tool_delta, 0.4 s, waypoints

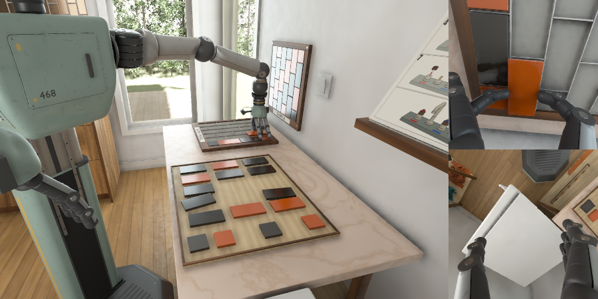R -238 230 213, 0 100 0, 50 0 87, 126, tips 0 -75 145, 23 74 147, 0 74 147, -23 74 147. L 169 490 1208, 0 100 -4, -25 3 97, 42, tips 0 31 130, 23 -102 130, 0 -29 131, -23 -103 129. Base. Camera 520, 0 44 90, 100 0 0

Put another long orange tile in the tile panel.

R500500500500500500500 L500501512500500500485t500489496i500500500m500518493r500500500 B500500500
